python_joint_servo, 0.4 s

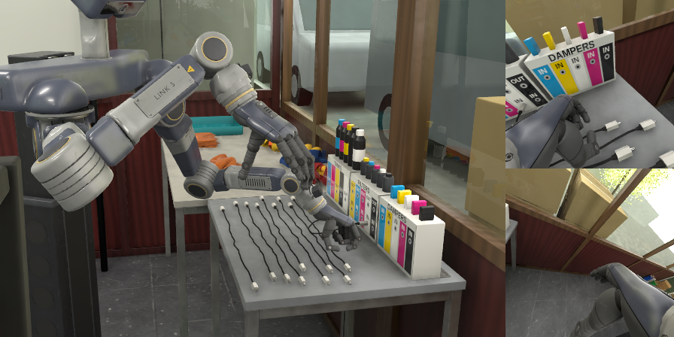R joints 48 96 -56 97 72 -97 43, 520 -212 395, 0 0 -100, 100 0 0, 96, tips 15 -12 123, 21 106 124, 4 106 125, -13 107 122, -28 104 102. L joints 70 35 -76 85 26 -53 47, 562 314 31, 19 -32 -93, -86 -51 0, 7, tips 18 -32 106, 18 -63 108, 7 -43 74, -10 -40 66, -21 -39 60. Torso joints 607. Base. Camera 796 -1157 692, -31 91 -28, 95 32 0
right.servo_j([0.837, 1.668, -0.983, 1.687, 1.252, -1.700, 0.754])
right.gripper.move(0.096)
right.move_thumb(0.015, -0.012, 0.123)
right.move_index(0.021, 0.106, 0.124)
right.move_middle(0.004, 0.106, 0.125)
right.move_ring(-0.013, 0.107, 0.122)
right.move_little(-0.028, 0.104, 0.102)
left.servo_j([1.217, 0.618, -1.321, 1.487, 0.449, -0.921, 0.817])
left.gripper.move(0.007)
left.move_thumb(0.018, -0.032, 0.106)
left.move_index(0.018, -0.063, 0.108)
left.move_middle(0.007, -0.043, 0.074)
left.move_ring(-0.010, -0.040, 0.066)
left.move_little(-0.021, -0.039, 0.060)
torso.move(0.607)
base.move(0.000, 0.000, 0.000)

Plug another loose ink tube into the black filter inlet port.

right.servo_j([0.837, 1.668, -0.983, 1.687, 1.251, -1.699, 0.753])
left.servo_j([1.182, 0.617, -1.316, 1.471, 0.439, -0.913, 0.828])
left.move_thumb(0.018, -0.031, 0.106)
left.move_index(0.017, -0.063, 0.108)
left.move_ring(-0.010, -0.041, 0.065)
left.move_little(-0.021, -0.039, 0.059)
